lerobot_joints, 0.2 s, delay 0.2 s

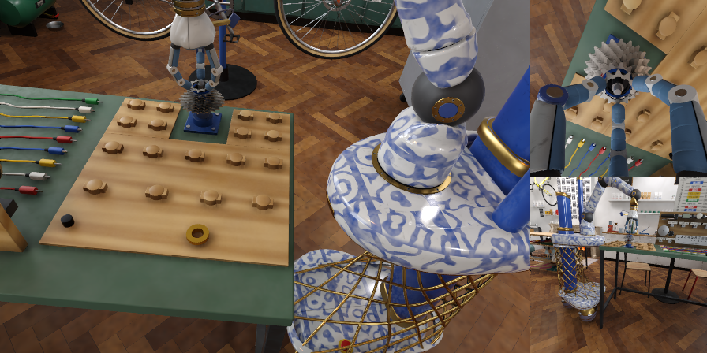R joints 25 29 -3 92 -1 62 -108, 483 -230 982, -6 -2 -100, 16 99 -3, 36, tips 0 -25 147, 23 13 147, -23 13 147. Torso joints 530. Base. Camera 462 483 1401, -15 -69 -71, -99 13 8
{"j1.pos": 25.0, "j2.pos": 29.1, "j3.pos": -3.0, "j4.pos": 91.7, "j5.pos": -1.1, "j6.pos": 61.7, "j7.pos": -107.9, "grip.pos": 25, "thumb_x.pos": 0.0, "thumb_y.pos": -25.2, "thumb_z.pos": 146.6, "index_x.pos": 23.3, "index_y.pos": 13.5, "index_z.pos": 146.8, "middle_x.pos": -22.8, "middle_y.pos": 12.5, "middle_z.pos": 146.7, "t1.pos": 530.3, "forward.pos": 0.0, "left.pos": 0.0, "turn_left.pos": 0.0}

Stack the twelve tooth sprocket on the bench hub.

{"j1.pos": 25.2, "j2.pos": 29.5, "j3.pos": -3.1, "j4.pos": 92.1, "j5.pos": -1.3, "j6.pos": 61.3, "j7.pos": -107.9, "grip.pos": 15, "thumb_x.pos": 0.0, "thumb_y.pos": -17.0, "thumb_z.pos": 143.7, "index_x.pos": 11.9, "index_y.pos": 7.4, "index_z.pos": 142.1, "middle_x.pos": -11.5, "middle_y.pos": 6.1, "middle_z.pos": 142.0, "t1.pos": 530.4, "forward.pos": 0.0, "left.pos": 0.0, "turn_left.pos": 0.0}
